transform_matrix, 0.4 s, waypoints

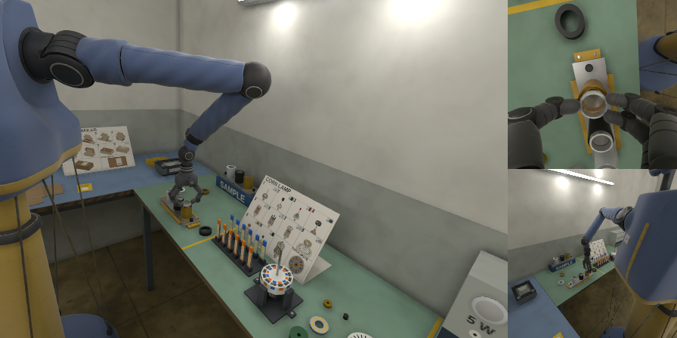R 304 -550 86, 0 -1 -100, -37 93 -1, 37, tips 0 -30 158, 15 29 160, -15 29 160. Base. Camera -833 -720 730, 93 -12 -36, -9 -99 10
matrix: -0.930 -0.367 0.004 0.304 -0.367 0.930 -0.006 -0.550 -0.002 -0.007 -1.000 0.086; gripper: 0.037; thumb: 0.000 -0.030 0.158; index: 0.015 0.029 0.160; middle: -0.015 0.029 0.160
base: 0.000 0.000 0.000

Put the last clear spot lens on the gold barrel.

matrix: -0.931 -0.366 0.004 0.302 -0.366 0.931 -0.005 -0.551 -0.002 -0.006 -1.000 0.079; gripper: 0.022; thumb: 0.000 -0.025 0.156; index: 0.015 0.024 0.158; middle: -0.015 0.025 0.158
